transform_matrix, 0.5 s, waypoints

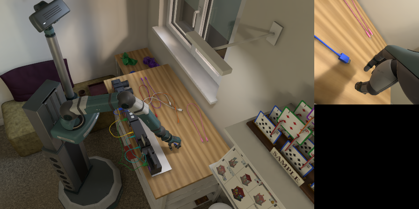R 674 194 840, 11 -18 -98, 84 54 -1, 20, tips 15 22 125, 15 71 125, 6 43 74. Base. Camera 767 -743 2351, -16 64 -75, 96 29 4
matrix: -0.534 0.839 0.108 0.674 0.819 0.545 -0.180 0.194 -0.210 -0.008 -0.978 0.840; gripper: 0.020; thumb: 0.015 0.022 0.125; index: 0.015 0.071 0.125; middle: 0.006 0.043 0.074
base: 0.000 0.000 0.000

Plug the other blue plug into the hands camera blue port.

matrix: -0.685 0.682 0.256 0.669 0.644 0.731 -0.227 0.249 -0.341 0.009 -0.940 0.829
